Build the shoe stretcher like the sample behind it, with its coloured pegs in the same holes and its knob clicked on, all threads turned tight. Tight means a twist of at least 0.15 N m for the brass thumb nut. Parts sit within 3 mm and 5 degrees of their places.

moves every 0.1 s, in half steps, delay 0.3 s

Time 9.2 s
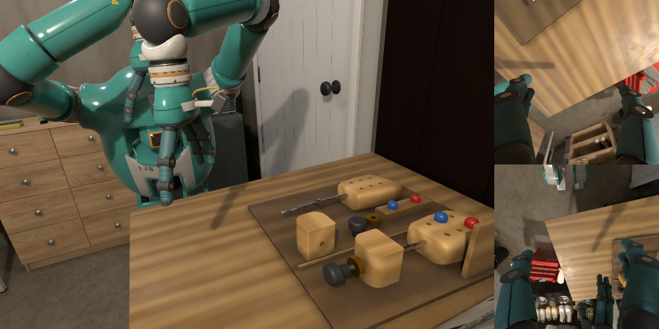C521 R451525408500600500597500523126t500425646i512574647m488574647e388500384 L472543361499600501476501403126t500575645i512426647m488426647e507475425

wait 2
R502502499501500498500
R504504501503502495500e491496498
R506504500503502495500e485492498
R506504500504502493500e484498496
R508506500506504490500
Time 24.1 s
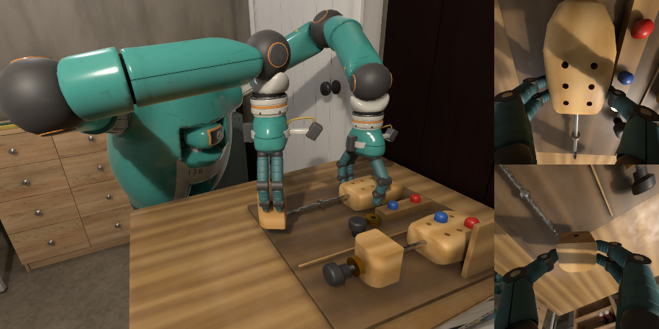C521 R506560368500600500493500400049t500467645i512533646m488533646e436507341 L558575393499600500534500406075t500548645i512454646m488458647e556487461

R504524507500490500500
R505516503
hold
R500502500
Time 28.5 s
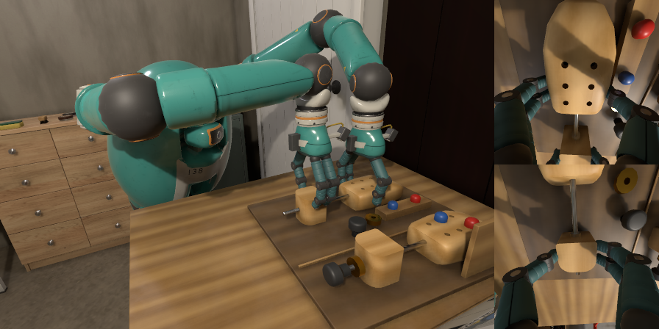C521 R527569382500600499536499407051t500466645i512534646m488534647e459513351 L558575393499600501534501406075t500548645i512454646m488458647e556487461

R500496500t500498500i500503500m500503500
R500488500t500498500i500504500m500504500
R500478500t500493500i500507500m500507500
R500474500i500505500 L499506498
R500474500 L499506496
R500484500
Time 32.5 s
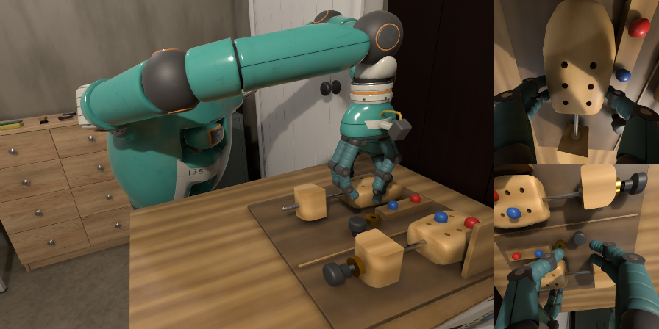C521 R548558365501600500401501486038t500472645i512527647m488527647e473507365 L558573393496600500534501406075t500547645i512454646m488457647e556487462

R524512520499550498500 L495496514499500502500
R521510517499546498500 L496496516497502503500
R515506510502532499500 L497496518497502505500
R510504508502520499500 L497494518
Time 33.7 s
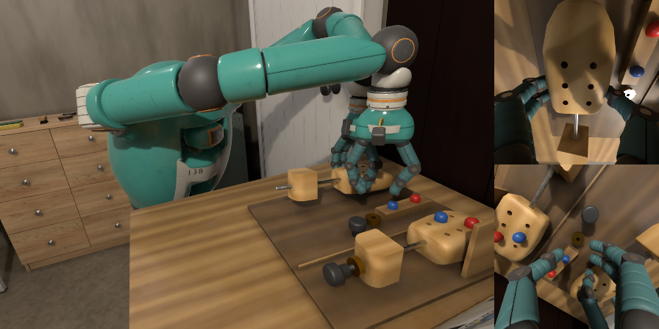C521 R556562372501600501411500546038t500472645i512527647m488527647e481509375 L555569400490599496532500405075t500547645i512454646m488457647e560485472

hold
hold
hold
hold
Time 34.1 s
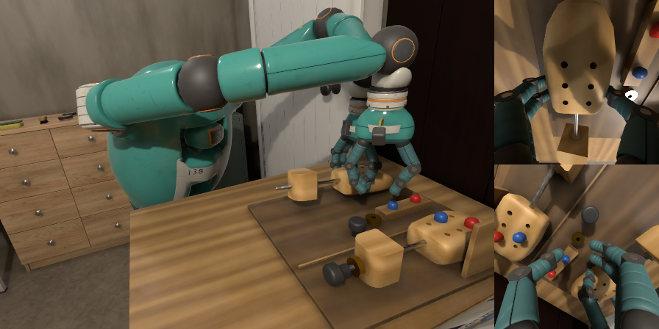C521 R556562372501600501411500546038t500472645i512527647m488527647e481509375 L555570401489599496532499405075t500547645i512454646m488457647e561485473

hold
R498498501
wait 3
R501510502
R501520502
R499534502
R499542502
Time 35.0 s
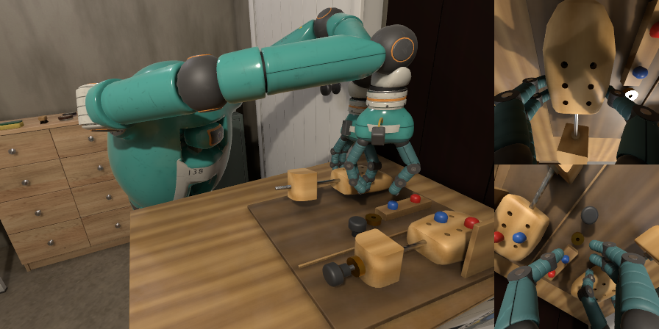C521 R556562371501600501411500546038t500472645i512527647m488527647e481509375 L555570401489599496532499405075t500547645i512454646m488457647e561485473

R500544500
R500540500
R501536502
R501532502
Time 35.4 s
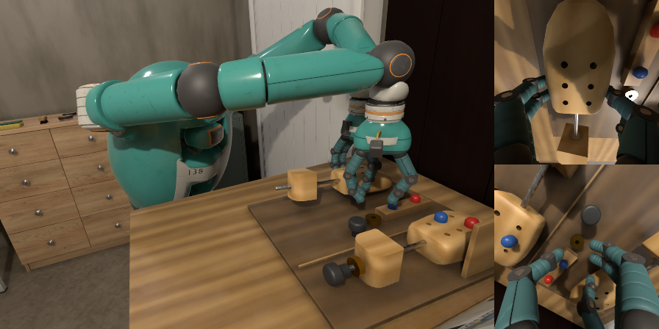C521 R556568372501600501411500546038t500472645i512527647m488527647e481513373 L555570401489599496532499405075t500547645i512454646m488457647e561485473

R500526500
R500518500
R500508500
hold
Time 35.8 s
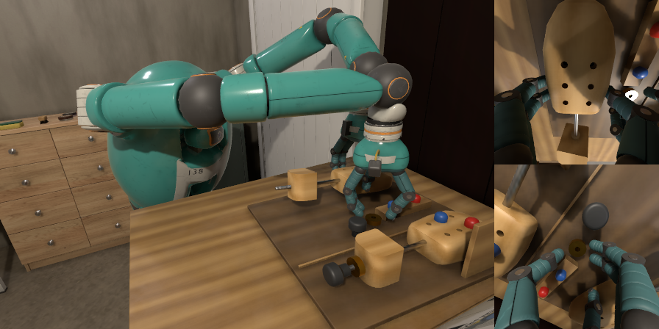C521 R556577372500600501411500546038t500472645i512527647m488527647e481518373 L555570401489599496532499405075t500547645i512454646m488457647e561485473

hold
R499498498t500504500i500496500m500496500
R497498497i500495500m500495500
R498498499t500504500i500495500m500495500
Rt500504500i500495500m500495500
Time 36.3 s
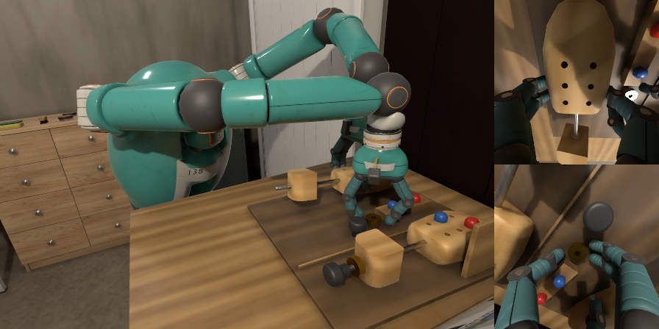C521 R556579372501600501411500546037t500472645i512527647m488527647e481518373 L555570401489599496532499405075t500547645i512454646m488457647e561485473

Rt500504500i500495500m500495500
Rt500504500i500495500m500495500
Rt500504500i500495500m500498500
Rt500499500i500495500m500500499
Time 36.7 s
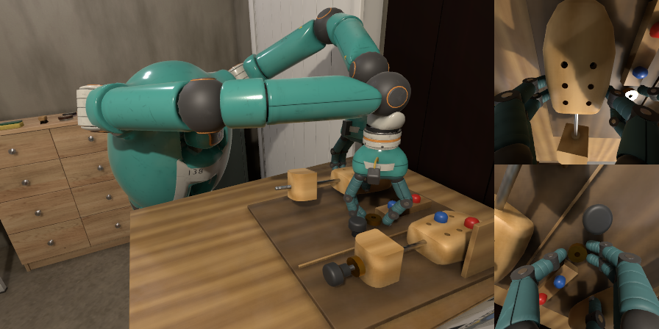C521 R556579372501600501411500546026t500478645i512521647m488521647e480518372 L555570401489599496532499405075t500547645i512454646m488457647e561485473

Rt500501500i500499500m500498500
R500498500t500509497i500494498m500492498
R500490500t500516494i500490496m500487496
R500478500t500514495m500489496
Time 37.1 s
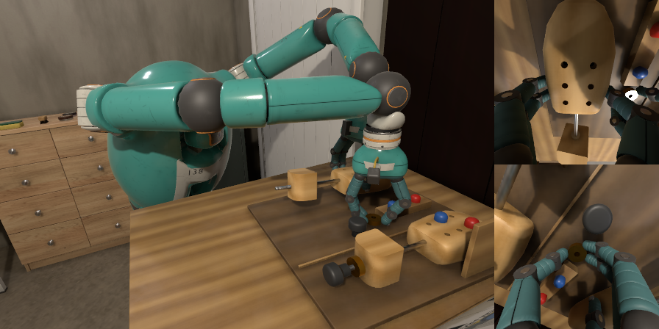C521 R556579372501600501411500546023t500478646i512517647m488520647e480518372 L555570401489599496532499405075t500547645i512454646m488457647e561485473

R496460499499498498500t500515495i500489496m500488496
R487442499501494496500
R466434499504484491500m500487496
R446432498508474483500t500515494i500489495m500487495
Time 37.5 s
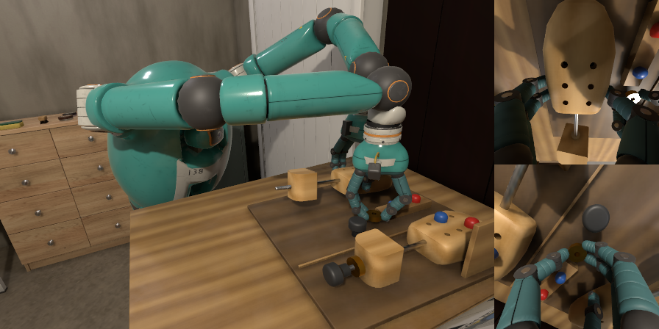C521 R556576372501600501411500546019t500481645i512516647m488519647e480517372 L555570401489599496532499405075t500547645i512454646m488457647e561485473

R427436497510464476500t500516493i500488495m500486495 L496492499
R416444496510456475500t500519492i500486494m500483494 L493486498497498503500
R408444496509454471500t500520491i500485494m500483493e370486420 L489482497494496508500
R404442497506452467500 L482484495494494514500e503496510
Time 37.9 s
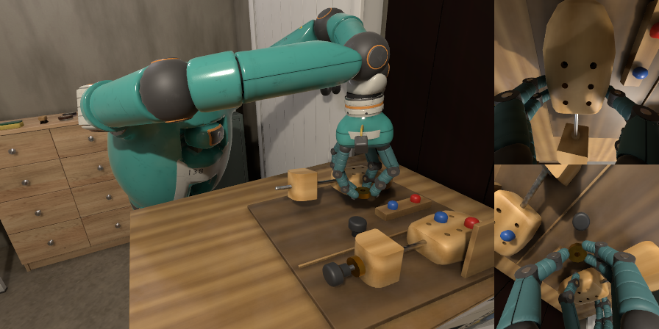C521 R546560371513599506405511529019t500481645i512516646m488519647e464509356 L555570401489599496532499405075t500547645i512454646m488457647e560485473

R403440495503450464500 L475482492493494519500e505500511
R405440493502452462500 L471478491489492522500
R405440493500454461500 L469480492488490524500
R405438493497454459500 L469478492488490526500
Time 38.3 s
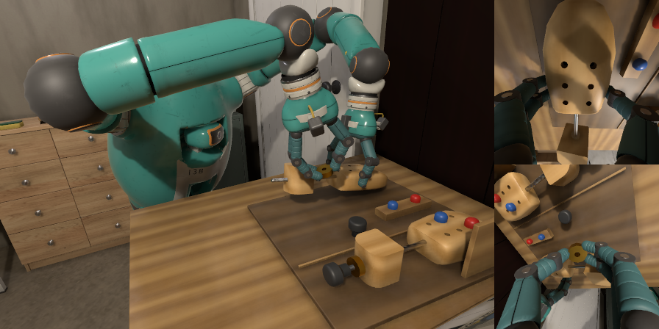C521 R526546371533593517406534495018t500481645i512515646m488519646e436506341 L551566399481598490536498407075t500547645i512454646m488457647e561484475

R407438492495456458500 L469480492490490525500
R409438492492458455500 L471480491490490525500
R415446492487460454500 L476482494492492523500
R426458495485462454500 L481486497493494519500
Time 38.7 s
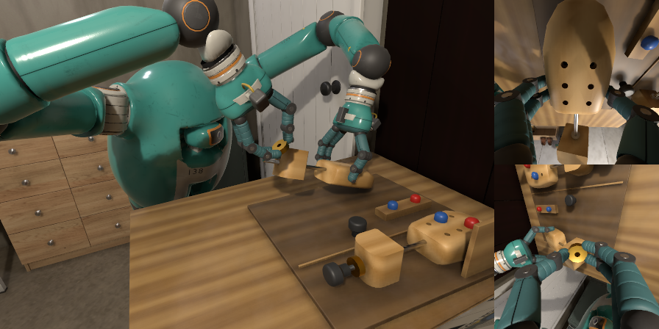C521 R506533369552580529427560466018t500481645i512515646m488519646e405507338 L544562397465591480544498410075t500547645i512454646m488457647e564487480

R452476501486468458500 L485490498493496512500
R478496504487472462500 L491494498496498507500
R495508505490480470500 L498496499
R503512503493488481500 L501498498501500502500
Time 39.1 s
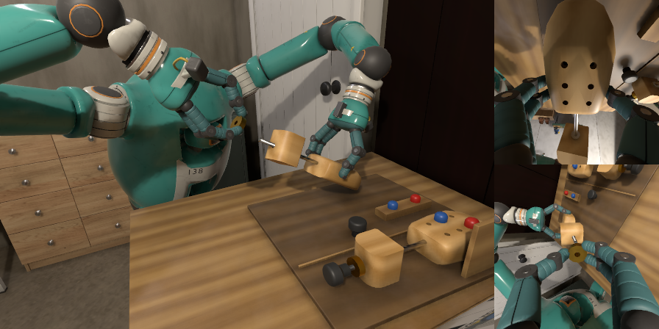C521 R491524368566565537459573445018t500481645i512515646m488519646e382504344 L540559396454585474548499412075t500547645i512454646m488457647e566490483

R505508503497494490500 L500498500
hold
R500500500500500500500
hold
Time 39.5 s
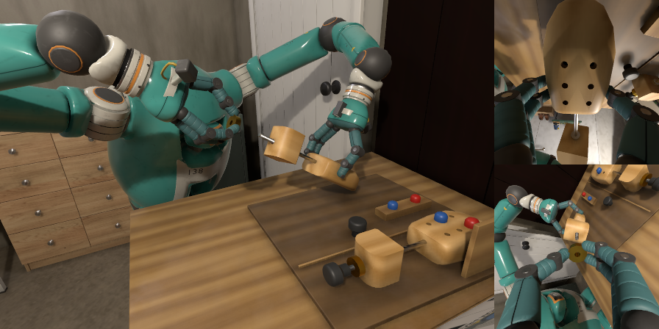C521 R491525369573554542481575436018t500481645i512515646m488519646e373502349 L539559396452584473548499413075t500547645i512454646m488457647e567491483

R500500500498500501500
R502502501488490493500
R505502503473478485500
R507504502456466475500
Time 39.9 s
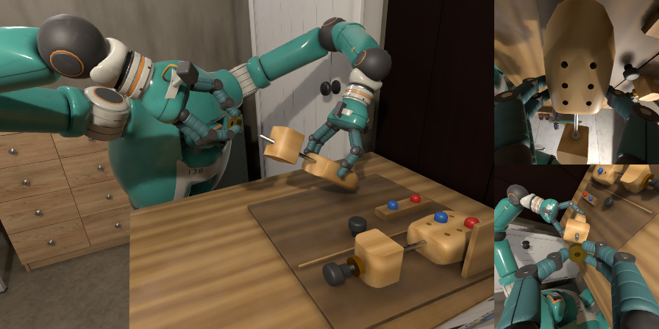C521 R491525369573554542481574436018t500481645i512515646m488519646e374502349 L539559396452584473548499413075t500547645i512454646m488457647e567491483

R507506502439456465500
R509506504431448461500
R510506506429446459500
R509508504429446459500e512508492
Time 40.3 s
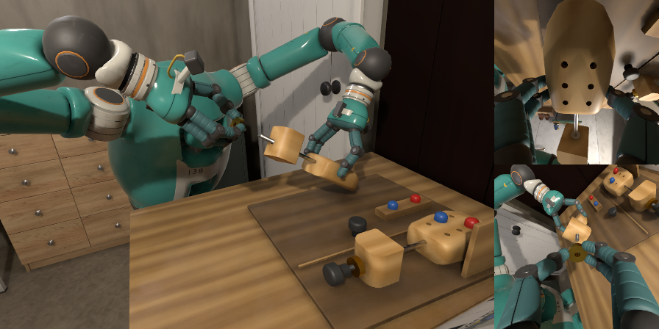C521 R492526370573554542505557418018t500481645i512515646m488519646e375503348 L539559396452584473548499413075t500547645i512454646m488457647e567491483

R509508504429448461500
R507504504441456466500
R505504503456468475500
R502502501475482486500
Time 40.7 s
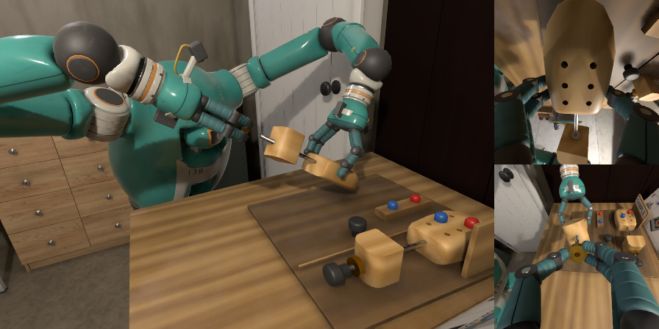C521 R494528371573555542553494416018t500481645i512515646m488519646e378506346 L539559396452584473548499413075t500547645i512454646m488457647e567491483

R500500500490492494500
R500500500
hold
hold
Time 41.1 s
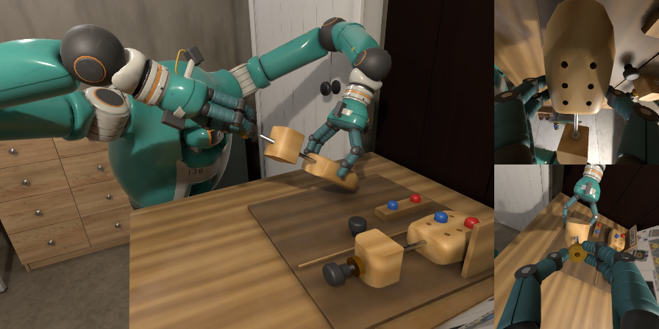C521 R495528371573555542563470429018t500481645i512515646m488519646e378508345 L539559396452584473548499413075t500547645i512454646m488457647e567491483

R503500503
R508504506
R513510509
R518512512
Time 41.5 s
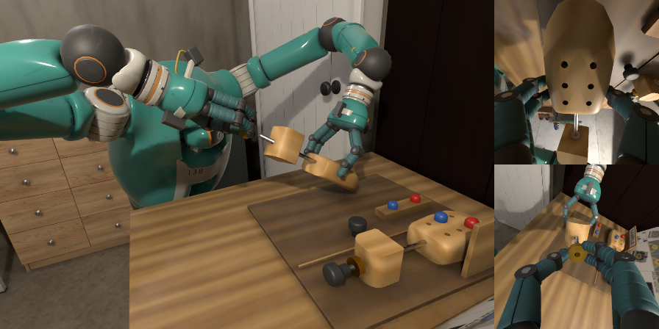C521 R495528371573555542564470429018t500481645i512515646m488519646e379508345 L539559396452584473548499413075t500547645i512454646m488457647e567491483

R518510512
R513508509
R508508506
R507506504 L500496500
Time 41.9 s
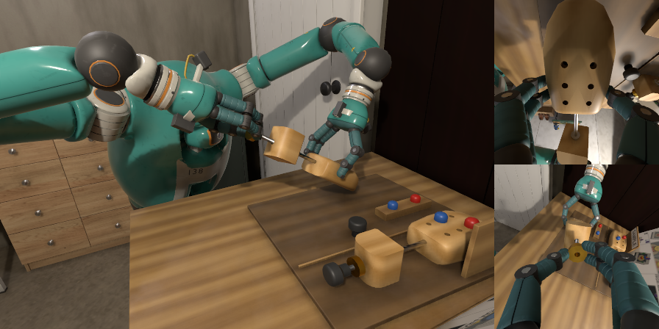C521 R499531373573554542564470429018t500481645i512515646m488519646e382511343 L539559396452584473548499413075t500547645i512454646m488457647e567491483

hold
hold
hold
R502502501
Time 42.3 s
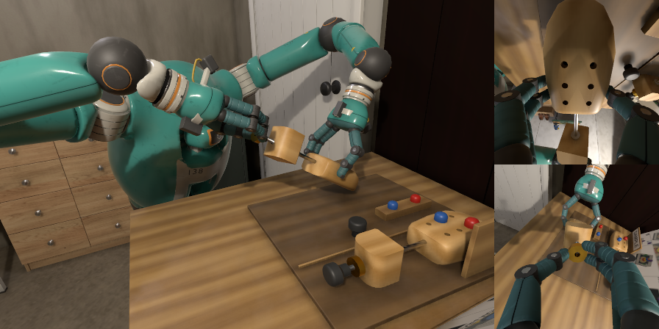C521 R500532374573554542564470429018t500481645i512515646m488519646e384512342 L539559396452584473548499413075t500547645i512454646m488457647e567490483

R505504505
R510508508
R515510508
R515510508
R514508506
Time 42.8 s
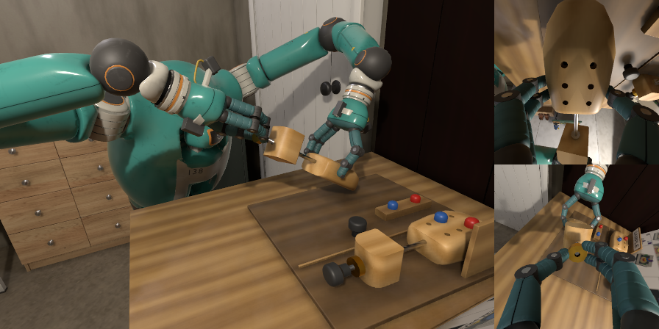C521 R501532375573554542564470429018t500481645i512515646m488519646e386513341 L539559396452584473548499413075t500547645i512454646m488457647e567490483

R512508507
R507506504505504503500
R503502503532526520500
R502500501564548536500 L498496501498500501500
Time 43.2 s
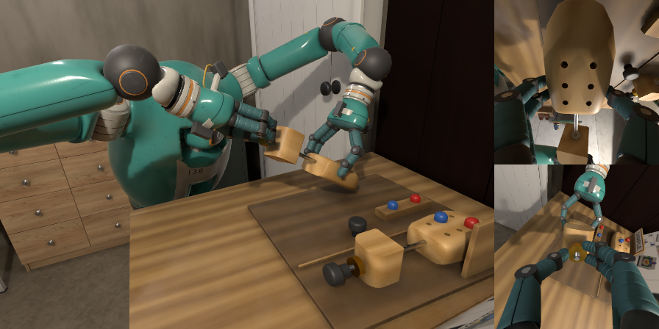C521 R504535377573554542564470429018t500481645i512515646m488519646e389515340 L539559396452584473548499413075t500547645i512454646m488457647e567490483

R502500501578558543500e501480504
R502502501581562546500
R502500499581562546500
R500500500581560546500
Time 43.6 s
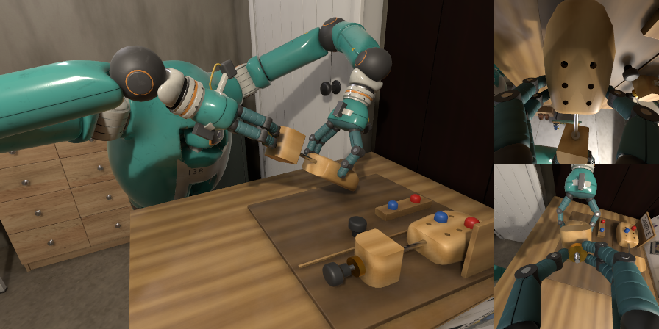C521 R505535377573554542547505412018t500481645i512515646m488518646e389513340 L539559396452584473549499413075t500547645i512454646m488457647e567491484

R500500500581560546500
R502500499581562546500
R502500499581562546500
R502502499581562546500e501480504
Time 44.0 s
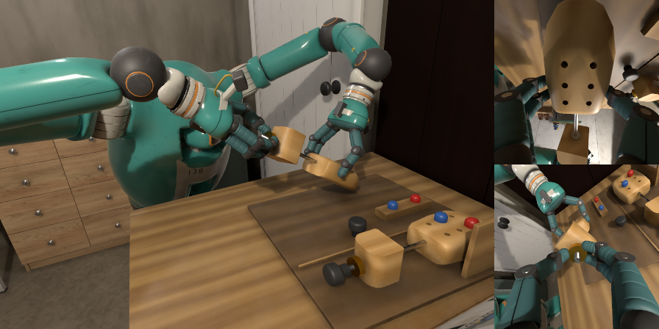C521 R505535377572555542495565424018t500481645i512515646m488519646e389510340 L539559396452584473549499413075t500547645i512454646m488457647e567491484

R502502499581562546500
R500500500581560544500
R500502500581560544500
R500502500581560546500
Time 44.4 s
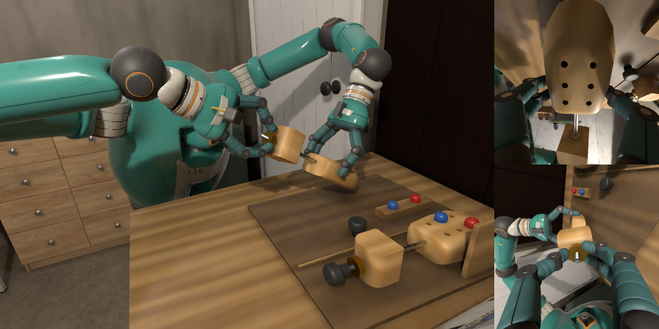C521 R506535377572555542446583485018t500481645i512515646m488519646e389506341 L539559396452584473549499413075t500547645i512454646m488457647e567490484

R500502500581562546500
R502502499581562546500
R502502501581560544500
R500502500581560544500
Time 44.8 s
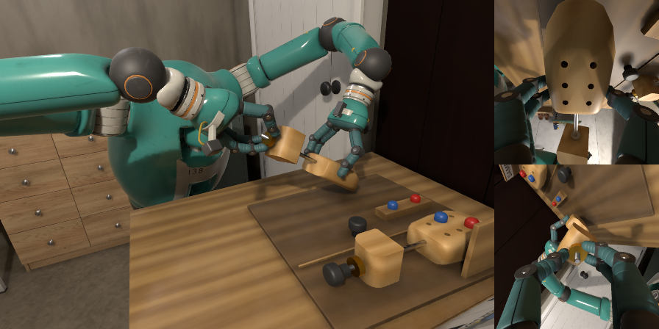C521 R505535377572554542432547556018t500481645i512515646m488519646e389505342 L539559396452584473549499413075t500547645i512454646m488457647e567490484

R500502500581560546500i500486495m500482493
R501502502581560546500e501484504
R501500502581562546500
R501500502581562546500
